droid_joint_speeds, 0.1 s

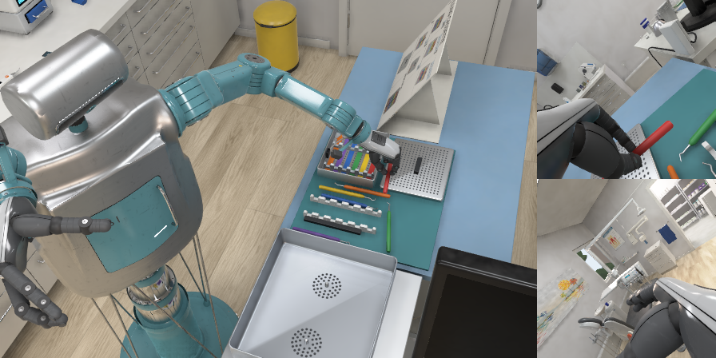R joints 124 38 -65 109 -132 96 -27, 509 -152 706, 83 55 -10, 54 -84 -11, 96, tips 15 -12 123, 21 106 124, 4 106 125. L joints -45 53 44 107 35 -48 38, 319 640 111, 11 14 -98, -80 -57 -17, 0, tips 15 -37 124, 16 -57 126, 7 -44 64. Torso joints 385. Base. Camera 947 -158 1233, -55 36 -75, 63 77 -9

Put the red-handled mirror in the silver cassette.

[0.00, 0.00, 0.00, -0.01, 0.00, 0.00, 0.00, 0.00, 0.000, 0.000, 0.000, 0.000, 0.000, 0.000, 0.000, 0.000, 0.000, -0.18, -0.42, 0.52, -0.18, 0.86, 0.02, -1.29, 1.00, 0.000, 0.000, 0.000, 0.000, 0.000, 0.000, 0.000, 0.000, 0.000, 0.000, 0.000, 0.000, 0.00]
